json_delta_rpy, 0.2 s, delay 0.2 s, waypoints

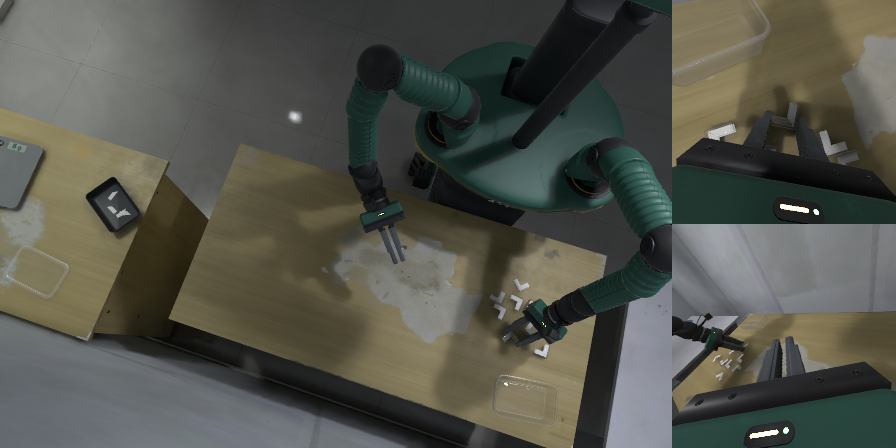R 440 -203 950, 67 65 -36, 63 -75 -19, 9. L 495 206 767, 42 -27 -87, -54 -84 0, 39. Base. Camera 721 -285 2178, -24 -8 -97, -36 93 1

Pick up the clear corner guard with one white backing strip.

{"right": {"position": {"x": 4.2, "y": 4.9, "z": -1.1}}, "left": {"position": {"x": 0.9, "y": -0.8, "z": 7.6}, "rotation": {"roll": 0.2, "pitch": -0.1, "yaw": -0.3}, "grip": 0.25}}
